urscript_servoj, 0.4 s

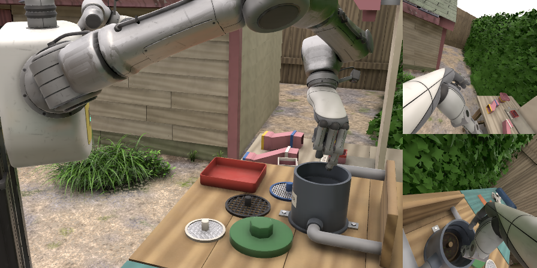R joints 109 53 -119 82 -77 98 -41, 599 -295 153, -12 3 -99, -23 -97 0, 26, tips 14 21 134, 17 80 135, 7 47 80, -11 44 71. L joints -20 54 60 141 72 -82 89, 403 541 289, 63 -53 -57, -60 -80 8, 104, tips 9 10 133, 25 -112 135, 7 -113 135, -11 -113 131. Torso joints 636. Base. Camera 95 -1065 535, 27 90 -35, 96 -29 -1
servoj([1.9057, 0.9191, -2.0683, 1.4268, -1.3376, 1.7060, -0.7154]) # right
rq_move(190) # right
set_thumb([0.014, 0.021, 0.134]) # right
set_index([0.017, 0.080, 0.135]) # right
set_middle([0.007, 0.047, 0.080]) # right
set_ring([-0.011, 0.044, 0.071]) # right
servoj([-0.3436, 0.9495, 1.0555, 2.4673, 1.2526, -1.4333, 1.5620]) # left
rq_move(0) # left
set_thumb([0.009, 0.010, 0.133]) # left
set_index([0.025, -0.112, 0.135]) # left
set_middle([0.007, -0.113, 0.135]) # left
set_ring([-0.011, -0.113, 0.131]) # left
set_torso([0.636])
set_base([0.000, 0.000, 0.0000])

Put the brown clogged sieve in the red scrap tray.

servoj([1.8672, 0.9018, -2.0695, 1.4216, -1.3525, 1.6756, -0.6962]) # right
rq_move(205) # right
set_thumb([0.015, 0.026, 0.134]) # right
set_index([0.016, 0.076, 0.135]) # right
servoj([-0.3431, 0.9503, 1.0537, 2.4678, 1.2513, -1.4333, 1.5631]) # left
set_base([0.000, 0.000, -0.0001])
